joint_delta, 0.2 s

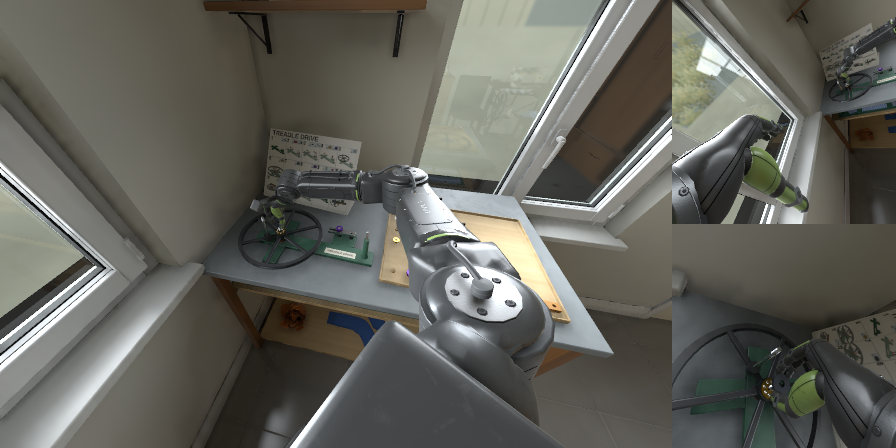R joints 75 53 -86 77 61 -48 36, 618 -358 99, 0 -2 -100, 100 -5 0, 24, tips 15 26 124, 23 64 125, 6 66 125, -10 43 56, -22 42 51. L joints 115 85 -30 130 -54 102 -142, 207 271 499, 24 -11 -97, -87 43 -26, 96, tips 15 12 123, 21 -106 124, 4 -106 125, -13 -107 122, -28 -104 102. Torso joints 402. Base. Head -48 42. Camera 78 -62 617, 50 -55 -67, -74 -67 0

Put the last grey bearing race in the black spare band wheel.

R499502500504497500503485t500508498i500497499m500495498r500500500l501500500 B500500500
